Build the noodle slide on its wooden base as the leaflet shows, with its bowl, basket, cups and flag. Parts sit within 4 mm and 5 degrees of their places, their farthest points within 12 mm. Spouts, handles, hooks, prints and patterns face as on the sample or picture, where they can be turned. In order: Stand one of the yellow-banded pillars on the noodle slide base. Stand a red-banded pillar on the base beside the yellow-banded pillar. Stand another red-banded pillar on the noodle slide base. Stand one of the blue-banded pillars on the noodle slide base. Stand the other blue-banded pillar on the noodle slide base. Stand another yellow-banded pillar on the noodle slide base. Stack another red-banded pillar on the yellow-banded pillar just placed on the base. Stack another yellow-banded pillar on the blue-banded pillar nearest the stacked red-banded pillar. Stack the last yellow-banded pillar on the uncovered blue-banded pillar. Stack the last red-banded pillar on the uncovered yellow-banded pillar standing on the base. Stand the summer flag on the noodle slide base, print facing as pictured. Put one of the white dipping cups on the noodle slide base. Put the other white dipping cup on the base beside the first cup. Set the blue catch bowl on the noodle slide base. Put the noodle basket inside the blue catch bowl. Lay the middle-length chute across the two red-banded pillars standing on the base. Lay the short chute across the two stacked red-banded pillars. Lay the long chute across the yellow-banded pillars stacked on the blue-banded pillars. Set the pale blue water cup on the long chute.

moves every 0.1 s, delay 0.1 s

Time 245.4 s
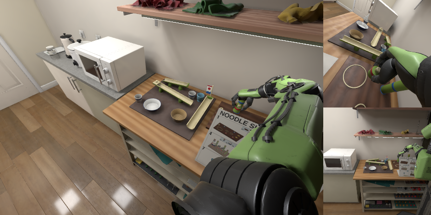C545 R606636387495600500428497570028t515524624i524567626m506567626r490543555e590564318 E460545

B509500483
B515500468
R502500498 B520499453
B525499442
R502501499 B528499435
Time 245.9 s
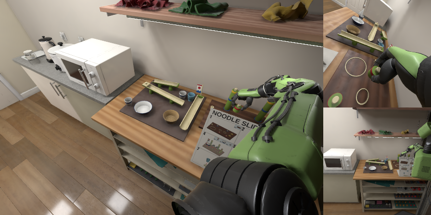C545 R607636387496600500428497570028t515524625i524567626m506567626r490543555e590564318 E460545

R499500501 B530498431
B530498429
B529498433
R501500499 B526499441
B522499450
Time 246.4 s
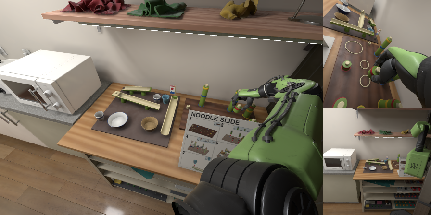C546 R607637386496600500428497570028t515524625i524567626m506567626r490543555e592564316 E460545

B517499461
R499499500 B511500475
R499499500t503522494 B504500490
R498499500
hold
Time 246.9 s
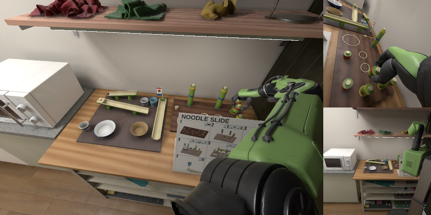C546 R607636386496600500428497570028t515524625i524567626m506567626r490543555e592564316 E460545

hold
hold
R508498500500504499500
R516497500499509499500
R521499498499511499500
